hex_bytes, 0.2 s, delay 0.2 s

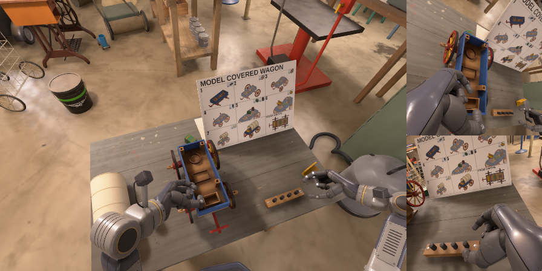R 379 663 257, -76 64 -6, -7 1 100, 25, tips 15 19 124, 15 74 125, 7 43 74, -10 40 67, -22 39 59. L 4 535 190, 93 35 13, 32 -57 -76, 20, tips 16 -22 107, 17 -71 108, 6 -43 74, -10 -40 66, -22 -39 60. Base. Camera 731, 1 81 58, 100 -2 0

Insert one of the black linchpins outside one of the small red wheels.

800800800800800800BE580080080080080080080080080080080080080080080086D8258EA814727997CC0800800800800800800800800800800800800800800800800800800
